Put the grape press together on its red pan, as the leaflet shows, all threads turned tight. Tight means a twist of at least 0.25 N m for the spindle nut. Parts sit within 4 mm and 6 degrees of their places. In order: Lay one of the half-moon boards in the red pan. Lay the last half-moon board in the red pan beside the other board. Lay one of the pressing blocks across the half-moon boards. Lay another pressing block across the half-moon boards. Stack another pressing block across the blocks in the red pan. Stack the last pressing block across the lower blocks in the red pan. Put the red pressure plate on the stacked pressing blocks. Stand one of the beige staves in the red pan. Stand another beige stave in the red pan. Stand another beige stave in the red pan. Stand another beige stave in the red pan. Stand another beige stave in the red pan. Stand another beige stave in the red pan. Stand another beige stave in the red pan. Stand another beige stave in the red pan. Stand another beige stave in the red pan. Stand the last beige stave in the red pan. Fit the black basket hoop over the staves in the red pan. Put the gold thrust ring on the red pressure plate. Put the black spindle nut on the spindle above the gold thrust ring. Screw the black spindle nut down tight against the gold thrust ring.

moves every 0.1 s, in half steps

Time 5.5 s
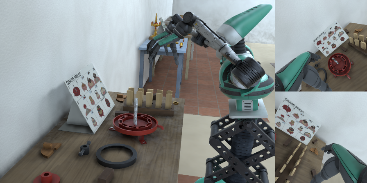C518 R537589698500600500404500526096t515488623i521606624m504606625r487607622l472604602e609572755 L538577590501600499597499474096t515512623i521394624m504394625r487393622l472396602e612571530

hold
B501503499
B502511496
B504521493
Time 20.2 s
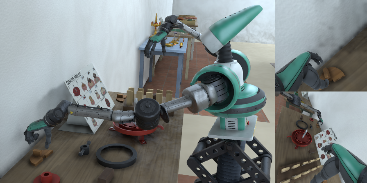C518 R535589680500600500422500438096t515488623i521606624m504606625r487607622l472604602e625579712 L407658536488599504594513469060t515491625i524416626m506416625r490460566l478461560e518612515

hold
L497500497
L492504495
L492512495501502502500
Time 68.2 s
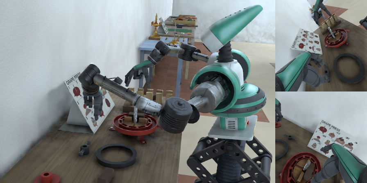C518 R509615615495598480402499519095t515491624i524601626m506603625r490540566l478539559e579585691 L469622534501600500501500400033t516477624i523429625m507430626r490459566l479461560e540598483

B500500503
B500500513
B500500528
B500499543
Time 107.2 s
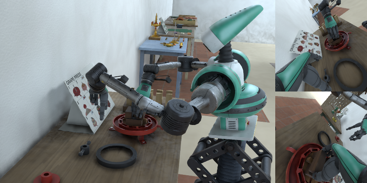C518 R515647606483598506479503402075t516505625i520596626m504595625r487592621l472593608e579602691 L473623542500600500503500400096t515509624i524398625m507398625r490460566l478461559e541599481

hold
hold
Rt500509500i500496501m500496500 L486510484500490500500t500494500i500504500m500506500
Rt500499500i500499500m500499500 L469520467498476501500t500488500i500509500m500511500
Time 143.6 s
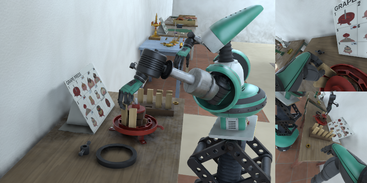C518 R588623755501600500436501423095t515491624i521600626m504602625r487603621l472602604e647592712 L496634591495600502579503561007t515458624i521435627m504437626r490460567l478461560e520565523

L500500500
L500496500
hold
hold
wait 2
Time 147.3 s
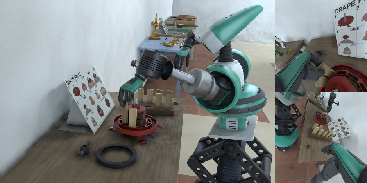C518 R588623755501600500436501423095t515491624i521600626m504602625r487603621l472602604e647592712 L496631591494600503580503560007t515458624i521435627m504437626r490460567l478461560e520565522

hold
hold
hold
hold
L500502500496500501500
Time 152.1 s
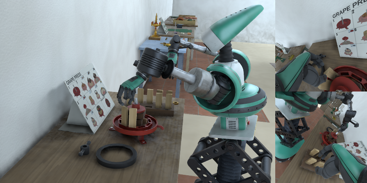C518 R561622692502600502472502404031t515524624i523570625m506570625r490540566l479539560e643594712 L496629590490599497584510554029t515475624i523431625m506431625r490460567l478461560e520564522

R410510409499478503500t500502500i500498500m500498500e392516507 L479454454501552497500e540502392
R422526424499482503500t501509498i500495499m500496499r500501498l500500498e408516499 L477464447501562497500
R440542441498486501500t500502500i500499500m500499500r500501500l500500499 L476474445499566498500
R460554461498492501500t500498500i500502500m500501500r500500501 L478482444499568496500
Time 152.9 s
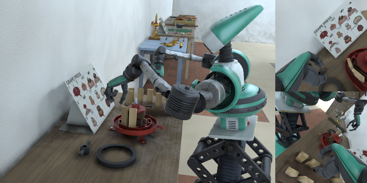C518 R542636672501600501488501401030t515524624i523570626m506569625r490540566l479539560e620601712 L485619567497600503591504459029t515475624i523431625m506432625r490460567l478461560e543585480

L475502443497568499500
L475502443497568499500
L476502445497568499500
L476502445497568499500
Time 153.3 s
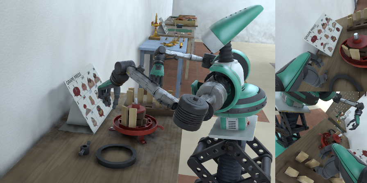C518 R542636673501600501487501401030t515524624i523570626m506569625r490540566l479539560e620601712 L480620555500600502560502420029t515475624i523431625m506432625r490460567l478461560e550592475

L476504445498570501500
L477504449496566501500
L479506454496560501500
L482506462496550501500
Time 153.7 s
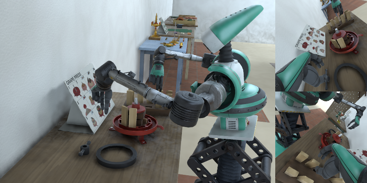C518 R542636673501600501487501401030t515524624i523570626m506569625r490540566l479539560e620601712 L476621545500600501519501402029t515475624i523431625m506432625r490460567l478461560e547590477

L487510471498540501500
L493508479498526501500
L497506491497512499500
hold
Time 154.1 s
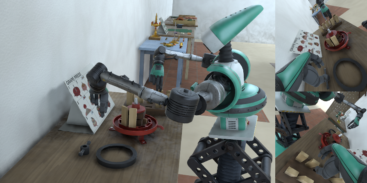C518 R542636673501600501487501401030t515524624i523570626m506569625r490540566l479539560e620601712 L474623541501600500503500400029t515475624i523431625m506432625r490460567l478461560e544588479

L500498500500500500500
L500498500
hold
R501504497
R502516495
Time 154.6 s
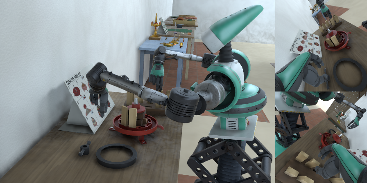C518 R542636673501600501487501401030t515524624i523570626m506569625r490540566l479539560e620601712 L474622541500600500503500400029t515475624i523431625m506432625r490460567l478461560e544588479

R502528495
R502536499500502500500
R500536500
R500528500
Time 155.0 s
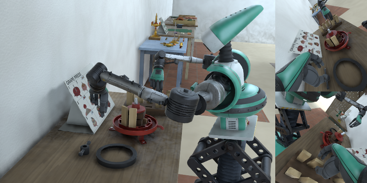C518 R542644672502600501487501401030t515524624i523570626m506569625r490540566l479539560e621603712 L474622541500600500503500400029t515475624i523431625m506432625r490460567l478461560e544588479

R500518500
hold
hold
hold
Rt500505501i498497500m498497501
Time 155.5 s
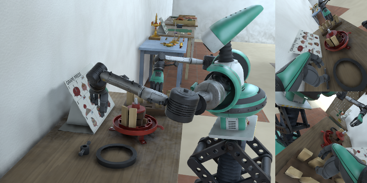C518 R542646672502600501487501401030t515524624i523570626m506569625r490540566l479539560e621604712 L474622541500600500503500400029t515475624i523431625m506432625r490460567l478461560e544588479

R500500500i499497500
Rt500506500i499497500m498496500
Rt501508500i500497500m499495499
Rt501509499i500497500m500494498
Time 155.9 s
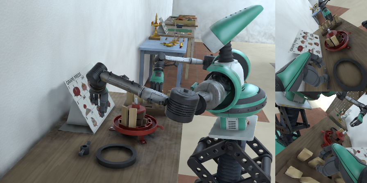C518 R542646672501600501487501401019t515531625i522566626m504565626r490540566l479539560e621604712 L474622541500600500503500400029t515475624i523431625m506432625r490460567l478461560e544588479

Rt501509499i500497500m500495499
Rt501509499i500497500m500495499
Rt501509498i499496500m500495499
Rt501511497
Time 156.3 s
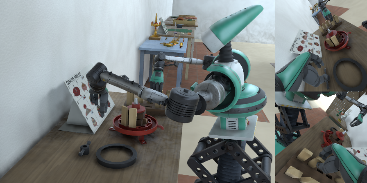C518 R542646672501600501487501401009t516538625i522563626m504561625r490540566l479539560e621604712 L474622541500600500503500400029t515475624i523431625m506432625r490460567l478461560e544588479

Rt501513496i499495499m500495498
Rt500513496i500494499
Rt499513496
R502494499
R500466500t499513495
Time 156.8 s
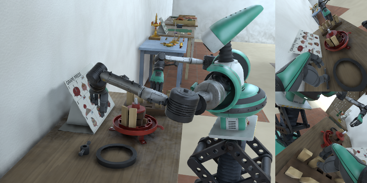C518 R542645672502600501487501401007t516540625i522563627m503561626r490540566l479539560e622604712 L474622541500600500503500400029t515475624i523431625m506432625r490460567l478461560e544588479

R499436498
R497420486500498500500
R494416470499494498500e467476497
R486420443499488498500e450478492
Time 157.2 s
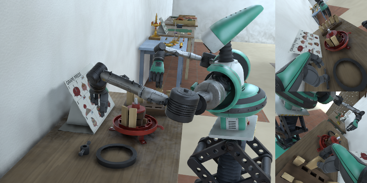C518 R541628668502600501490501401007t515540624i522563627m503562626r490540566l479539560e618600712 L474622541500600500503500400029t515475624i523431625m506432625r490460567l478461560e544588479

R481426418500484500500e431480485
R475438396500482500500e419482476
R473446384500480500500e409482465
R473456378498478501500e403482454
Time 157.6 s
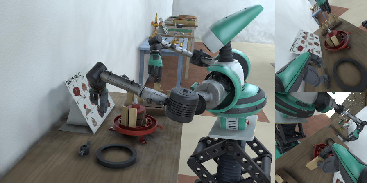C518 R535615645501600502504502400007t515540624i522563627m503562626r490540566l479539560e601596707 L474622541500600500503500400029t515475624i523431625m506432625r490460567l478461560e544587479

R473464374498476501500e404482445
R472470374500478500500e407480436
R471474372500478500500e408478423
R471480372498476501500e416480415
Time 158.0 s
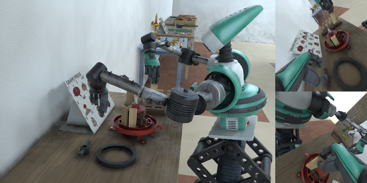C518 R529610622502600502518502402007t515540624i522563627m503562626r490540566l479539560e580591693 L474622541500600500503500400029t515475624i523431625m506432625r490460567l478461560e544588479

R469488373498476501500e420480403
R467502378498476501500e432486401
R466518389499478503500
R469538413499482503500
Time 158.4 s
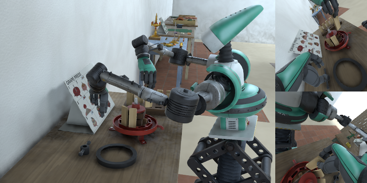C518 R522611593502600502537501407007t515540624i522563627m503562626r490540566l479539560e565588671 L474623541500600500503500400029t515475624i523431625m506432625r490460567l478461560e544588479

R474554439498486501500
R478568468498490501500
R481574488499494503500
R486570503e501528502
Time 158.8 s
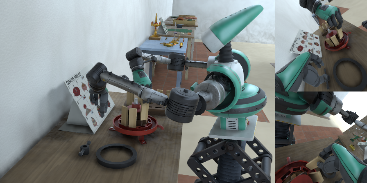C518 R517626587501600502543501410007t515540624i522563627m503562626r490540566l479539560e561594662 L474622541500600500503500400029t515475624i523431625m506432625r490460567l478461560e544588479

R493558509
R496532508
R499510504
hold
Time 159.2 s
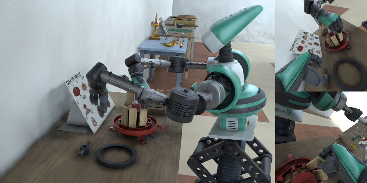C518 R516632588501600502543501410007t515540624i522563627m503562626r490540566l479539560e562597663 L474622541500600500503500400029t515475624i523431625m506432625r490460567l478461560e544588479

hold
R500500500500498500500
R497502503497496497500
R495504508492494496500
R493504511492492495500
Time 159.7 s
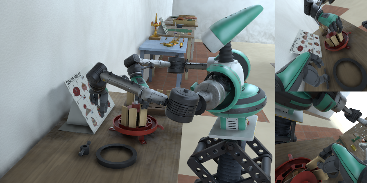C518 R516632589502600500545499411007t515540624i522563627m503562626r490540566l479539560e562599663 L474622541500600500503500400029t515475624i523431625m506432625r490460567l478461560e544588479

R493504511492492495500e498500494
R494504506494494494500e498494494
R495504504e499492498
R498508501500498500500e500494500
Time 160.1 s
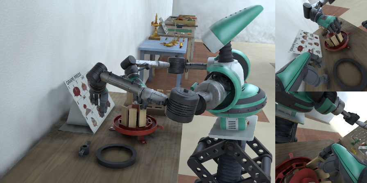C518 R515633591506600495549492413007t515540624i522563627m503562626r490540566l479539560e561598662 L474623541500600500503500400029t515475624i523431625m506432625r490460567l478461560e544588479

R500508500
R503510501
R503510501
R500512500
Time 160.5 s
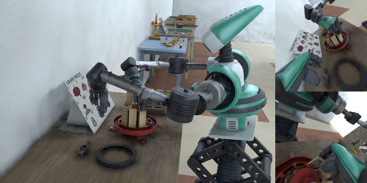C518 R515635591506600495550493413007t515540624i522563627m503562626r490540566l479539560e562598662 L474622541500600500503500400029t515475624i523431625m506432625r490460567l478461560e544588479

R500512500
R500510500
R500510500
R500508500
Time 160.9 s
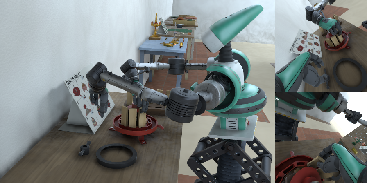C518 R515638591506600495550493414007t515540624i522563627m503562626r490540566l479539560e562600662 L474622541500600500503500400029t515475624i523431625m506432625r490460567l478461560e544588479

hold
hold
R500502500t499502499i500496499m500496499 Lt500501500i501499500m500499500
Rt500501500i500499500m500499500
Rt500499500i500501500m500501500
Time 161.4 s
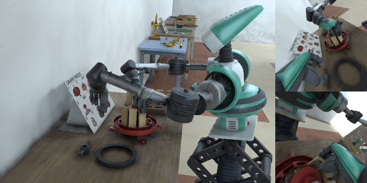C518 R515638591506600495550492414009t515538625i522563627m503562626r490540566l479539560e562600662 L474622541500600500503500400030t515476624i524431625m506431625r490460567l478461560e544588479

Ri500502500m500502500
Rt500499500i500503500m500503500
Rt500498500i499503500m500503500 L502500506
Rt500491500i500505500m500506500 L508502533500502500500
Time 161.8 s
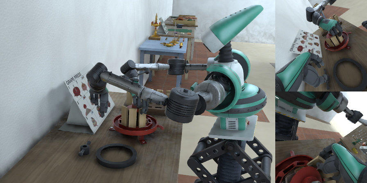C518 R515639591506600495550493413014t515537625i522566627m503565626r490540566l479539560e562600662 L474623542500600500503500400030t515476624i524430625m506431625r490460567l478461560e544588479

R503494501t500488500i501504499m502507500 L513504565
R501474504i502502499m502504500 L516506598500504500500
R503450508500502500500m502500500 L520506620500504500500
R507444521500506500500i501499499m502498499 L523508630500504500500e458470543
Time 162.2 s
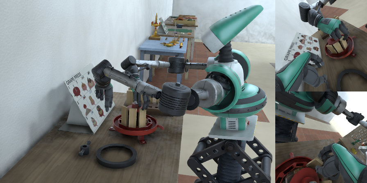C518 R515634591506600495549493413029t515526625i523569626m505570626r490540566l479539560e562598662 L477624560501600499500499400030t515476624i524430625m506431625r490460567l478461560e538584484

R514448538500512500500 L526510631501504502500e454468550
R520456561500518500500e530482570 L524508632501504502500e454468561
R527462580500522500500e542486587 L524508632503504501500e450470569
R533470598502528499500e559492598 L525510633503504501500e453472576
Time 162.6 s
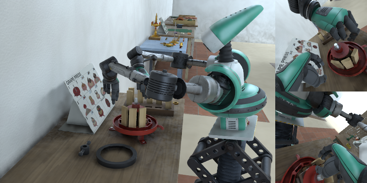C518 R519624603505600494538493408028t515526625i524568625m506569625r490540566l479539560e567594676 L482626588500600499497499400030t515476624i524430625m506431625r490460567l478461560e528577497

R536474612503532501500e573498601 L525510633501504502500e455474587
R538480618503534501500e584500597 L524508632501504502500e457478594
R539488620502534499500e591500588 L524510632502504499500e464484600
R538492618502534499500e598500577 L524510632502504499500e470488606
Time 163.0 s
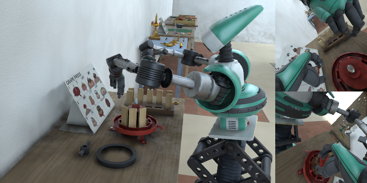C518 R527620627502600495515495401028t515526625i524568625m506569625r490540566l479539560e585594697 L488628615501600499494499400030t515476624i524430625m506431625r490460567l478461560e519572517

R539494620502534499500e600500566 L523510630503504501500e476492611
R539496620502534499500e603500554 L524508632503504501500e486498614
R539498620502534499500e603500544 L524510632503504501500e492506620
R538500618504534499500e601498534 L524512632501504502500e502512623
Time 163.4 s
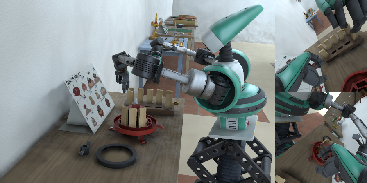C518 R535619653500600496489496401028t515526625i524568625m506569625r490540566l479539560e608594709 L493631643501600499490499400030t515476624i524430625m506431625r490460567l478461560e515572541

R538502618504534499500e596496525 L523512628501504502500e513520623
R538502618502534499500e593496515 L519512618503504501500e520524614
R539502620502534499500e586496509 L517514605
R538502618504534499500e580494503 L515512582503502503500
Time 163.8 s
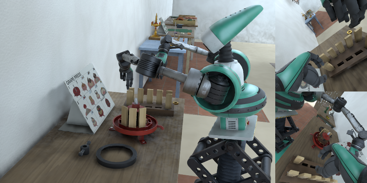C518 R545620681500600497461497408028t515526625i524568625m506569625r490540566l479539560e628594713 L498634670501600499487499401030t515476624i524430625m506431625r490460567l478461560e519577566

R538504618504534499500e568494499 L510514558
R538502618504534499500e560496495 L503506531
R538504618504534499500e551496494 L500504511501500502500
R538506618501534497500e545492494
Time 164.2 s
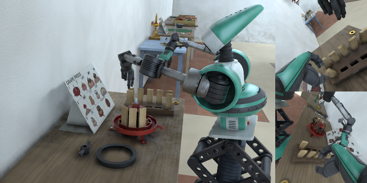C518 R553621707500600499439499421028t515526625i524568625m506569625r490540566l479539560e642593713 L498636676500600500487500401030t515476624i524430625m506431625r490460567l478461560e523580575

R537506614501532497500
R532506605504530499500 L500498500500500500500
R530508594504526499500 L500498500
R525508574502522499500
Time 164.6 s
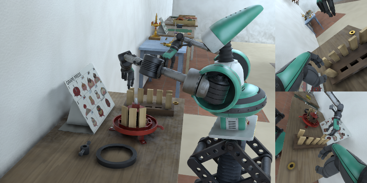C518 R560622728501600499424501435028t515526625i524568625m506569625r490540566l479539560e648592711 L498636676500600500487500401030t515476624i524430625m506431625r490460567l478461560e523580575

R517508553502516499500
R508506529502508499500
hold
hold
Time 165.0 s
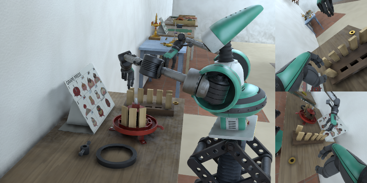C518 R562623734501600500421501439028t515526625i524568625m506569625r490540566l479539560e648592711 L498636676500600500487500401030t515476624i524430625m506431625r490460567l478461560e523580575

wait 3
R499498498
hold
R499498498
R499500498
hold
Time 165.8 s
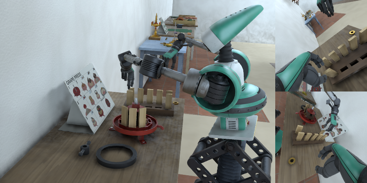C518 R562623733501600500421501439028t515526625i524568625m506569625r490540566l479539560e648592711 L498636676500600500487500401030t515476624i524430625m506431625r490460567l478461560e523580575

L500502500
L500512500
L500526500499498498500
L500536500
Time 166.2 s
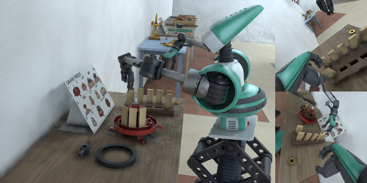C518 R562623733501600500421501439028t515526625i524568625m506569625r490540566l479539560e648592711 L498640676501600499487499401030t515476624i524430625m506431625r490460567l478461560e523582575

L500538500
L500532500
R500498500 L500522500
L500510500
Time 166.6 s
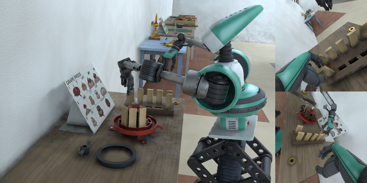C518 R562623733501600500421501439028t515526625i524568625m506569625r490540566l479539560e648592711 L498646676501600499488499401030t515476624i524430625m506431625r490460567l478461560e522586576

hold
hold
L499500498
hold
hold
hold
L499500498
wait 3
Lt500496501i498503500m498503500
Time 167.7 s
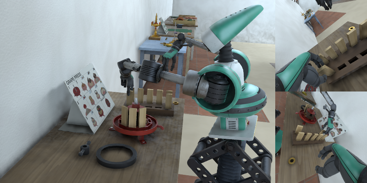C518 R561623733501600500421501439028t515526625i524568625m506569625r490540566l479539560e648592711 L498646676501600499488499401030t515476624i524430625m506431625r490460567l478461560e522586576

Lt500494501
Lt500494500m498504500
Lt501491499i499503500m499504500
Lt501491499i500503500m500504500
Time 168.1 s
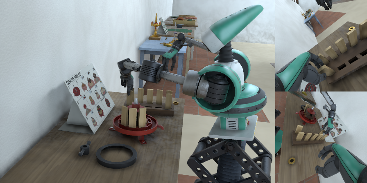C518 R562623733501600500421501439028t515526625i524568625m506569625r490540566l479539560e648592711 L498646676501600499488499401020t515469625i522434625m504435625r490460567l478461560e522586576

Lt501492499i500503500m500505499
Lt501492499i500503500m500505499
Lt501494499i500503500m500505499
Lt501491498i500503500m500505499
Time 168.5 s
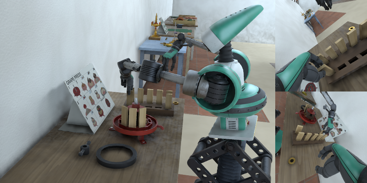C518 R562623733501600500421501439028t515526625i524568625m506569625r490540566l479539560e648592711 L498646676501600499488499401009t516462624i522437626m504439625r490460567l478461560e522586576

Lt501490498
Lt500488497i499503500
Lt500487496
Lt499488496
